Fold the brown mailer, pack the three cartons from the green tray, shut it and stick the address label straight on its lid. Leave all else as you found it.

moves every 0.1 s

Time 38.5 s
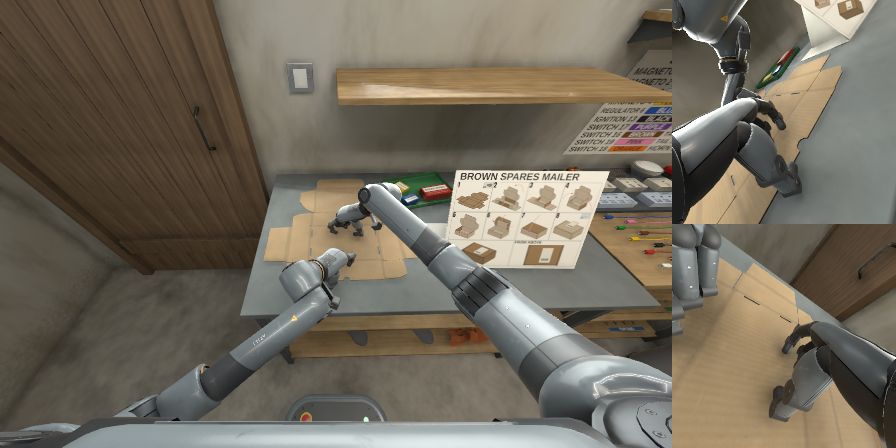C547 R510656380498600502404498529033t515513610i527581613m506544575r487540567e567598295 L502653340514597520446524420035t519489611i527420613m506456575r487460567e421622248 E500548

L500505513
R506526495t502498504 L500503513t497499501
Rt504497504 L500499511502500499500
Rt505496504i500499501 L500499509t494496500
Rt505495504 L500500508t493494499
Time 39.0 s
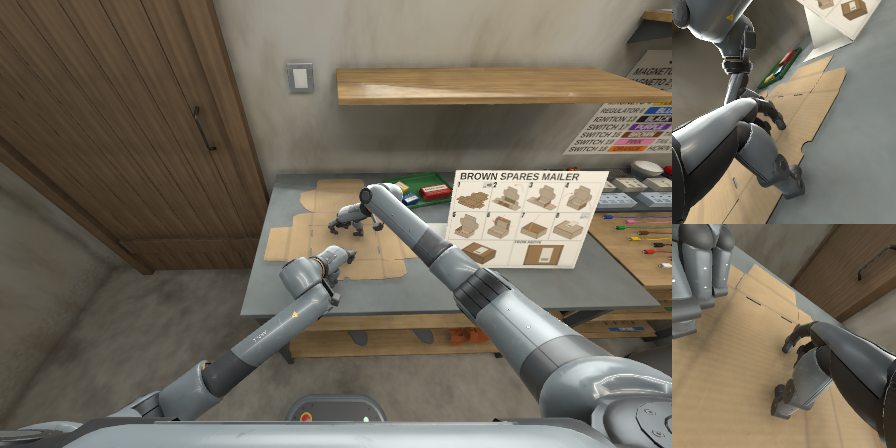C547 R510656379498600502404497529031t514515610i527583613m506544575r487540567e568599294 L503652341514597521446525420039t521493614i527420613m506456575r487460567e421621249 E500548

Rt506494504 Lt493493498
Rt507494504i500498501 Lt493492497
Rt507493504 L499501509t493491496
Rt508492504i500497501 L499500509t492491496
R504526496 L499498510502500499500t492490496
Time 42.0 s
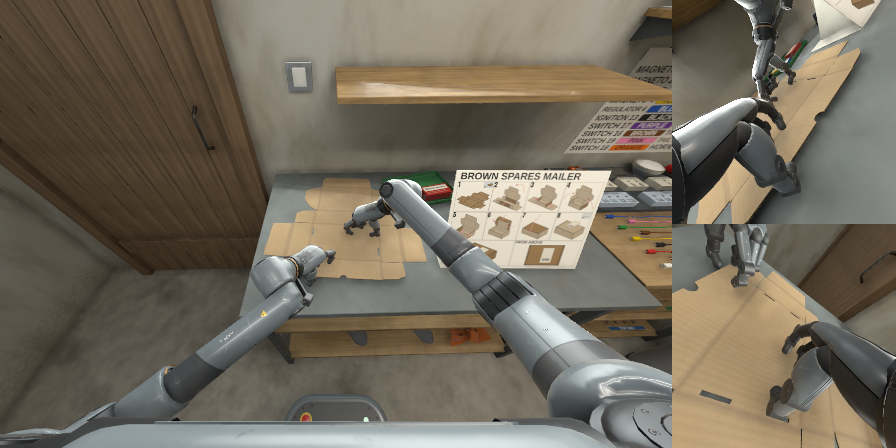C548 R524654376498600501402498521034t518512612i527581614m506544575r487540567e576598290 L487651341514597520446524419034t517488612i527420613m506456575r487460567e409617244 E500548

R505518499 L497500515e498497516
R500521500 L499490513498500501500
R499526500t499499501 L500483514497500502500
R500527499 L501481519
Ri500499501 L500483525t499497499
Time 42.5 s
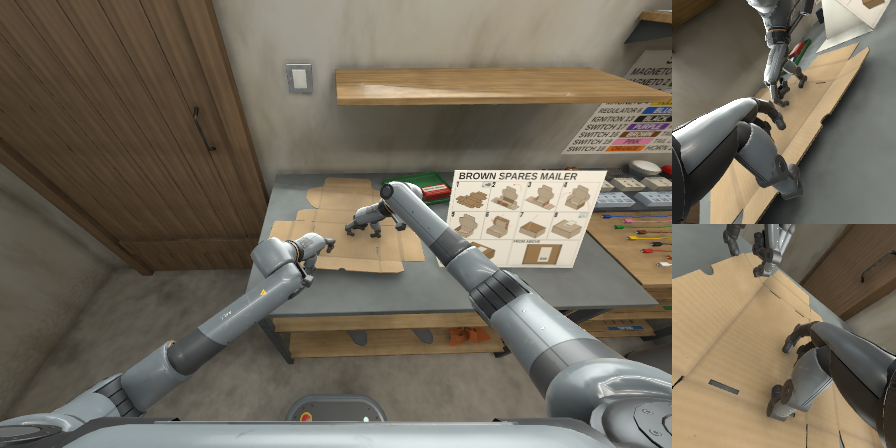C547 R525656379498600502402498522034t518512609i527582612m506544575r487540567e574598293 L486644349512598517446521419038t519492613i527420613m506456575r487460567e408615255 E500548

R500526499 L500486531
L501490535t498494498
Rt498498503i500499502 L503496536t498493498
Rt499498504 L503505536t498492498
R501526497 L504513533500501500500t499492498
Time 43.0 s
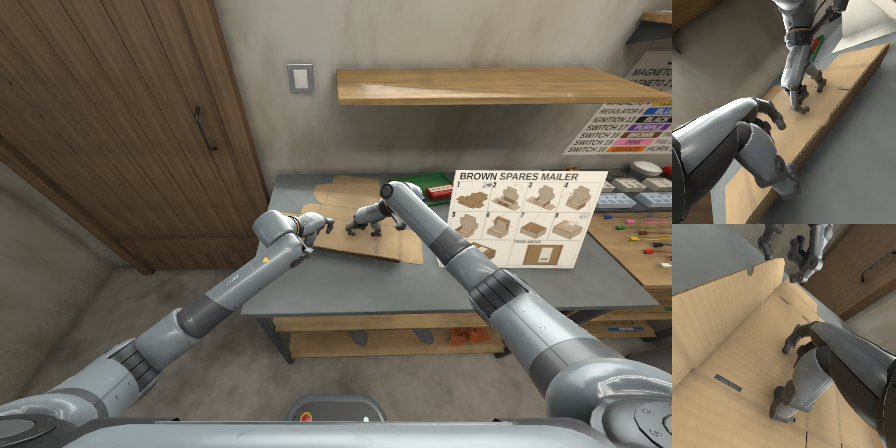C547 R525656379499600502402498522033t515512609i527580612m506544575r487540567e574598294 L486639363511598517445520419034t517488611i527420613m506456575r487460567e410611268 E500548

Rt502498505i500501503 L503521529t499493499
L501516525
R501526497t503498505i500502503 L500513520t499497500
Rt503498506 L500510514
Rt504498505i500503503 L500505506
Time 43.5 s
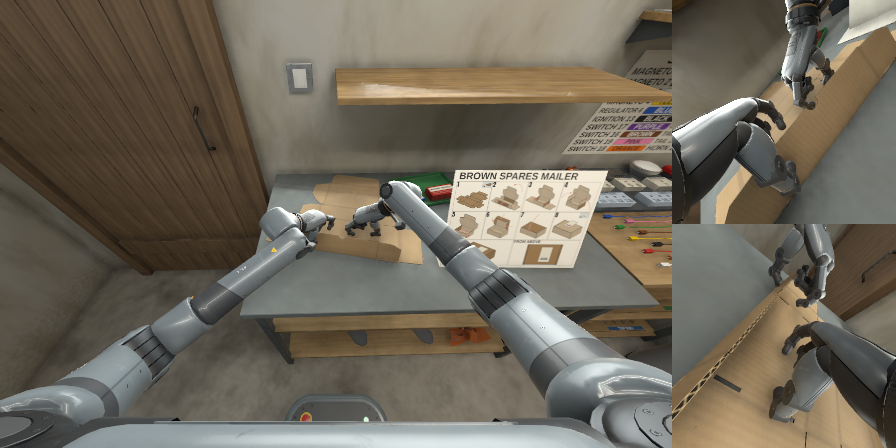C547 R524655379499600502402498521033t515512610i527579613m506544575r487540567e574598293 L486644370512598517445521419033t517487610i527420613m506456575r487460567e414610273 E500548

Ri500504503 L499497493t498498501
Rt504499505 L498490481
Rt505499505i500505503 L496491474t499498501
L492497472
R502527497t506499505i501506503 L485504474
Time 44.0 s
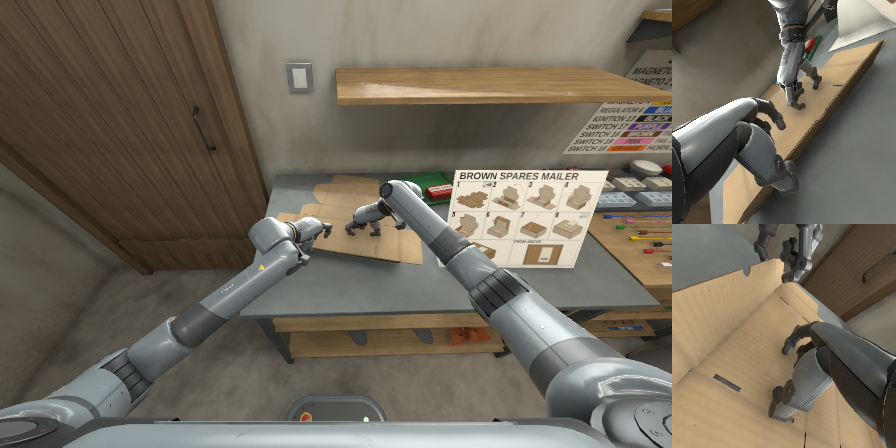C547 R524655378499600502402499521033t516512610i527579613m506544575r487540567e574598293 L483640357512598518445521419032t516486612i527420613m506456575r487460567e408612264 E500548

L480509479t501501500
Rt506499504 L480510488t501502500
Ri501507502 L481508495t501503500
Rt507499504 L482507499
L484507500
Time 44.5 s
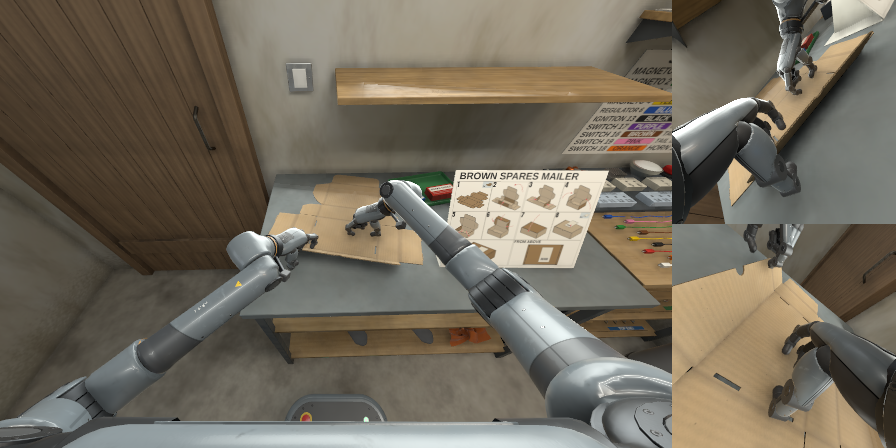C547 R524655378499600502402498520033t516513611i527580613m506544575r487540567e574598293 L473643350512598518445521419034t517488612i527420613m506456575r487460567e400610253 E500548

L491506501
Rt507498504i501507502
hold
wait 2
Rt508498504
Ri501507502 L500502503
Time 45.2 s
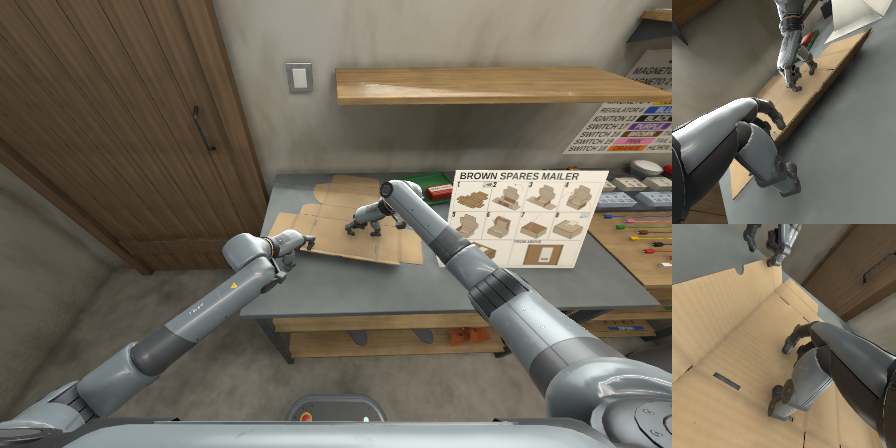C547 R525655379499600502402499520033t517513610i527581613m506544575r487540567e574597293 L471644349511598518445521419034t517488612i527420613m506456575r487460567e399609251 E500548

hold
hold
Rt507497504 L501503503
R500527495498500501500 L507503502
R501526494498497501500 L513504501
R501526492498495501500 L515505501
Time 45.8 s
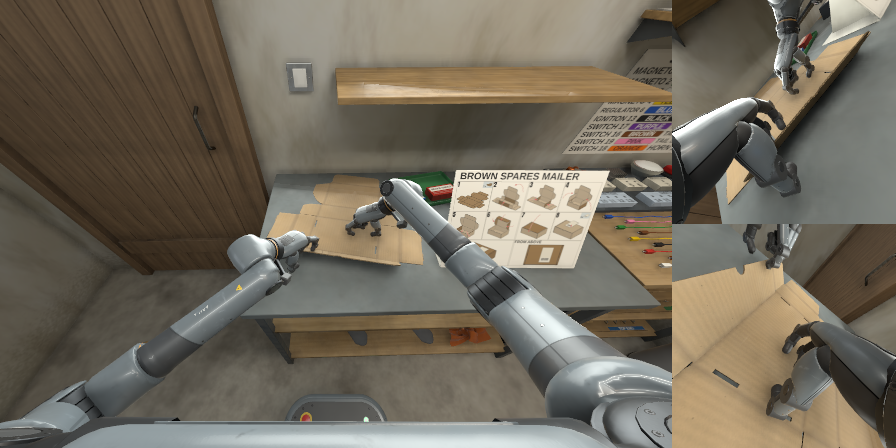C548 R525655378499600502401498517033t519513610i527582613m506544575r487540567e574597294 L475644348512598517445521419034t517489612i527420613m506456575r487460567e400610251 E500548

R501526489498493500500i501506503 L515505500
R501525488499491500500 L516504499
R502525487499490500500 L515503499500499500500
R502525487498490500500t503497503 L515504499
R502525487498490500500i500503502 L516505499
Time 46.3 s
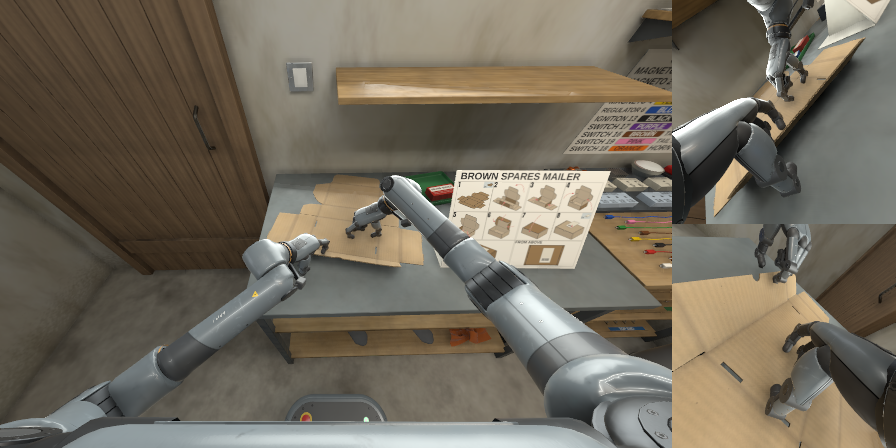C548 R524655376498600502400498500035t520512611i527584613m506544575r487540567e573595295 L483646346512598518446521419034t517489612i527419613m506456575r487460567e406614251 E500548

R502525488498491499500i500502502 L516504500
R503524489498492499500t502497503i500501502 L515503500
R504524490i500500502 L510503500
Rt502497503i500499502
Ri500498502
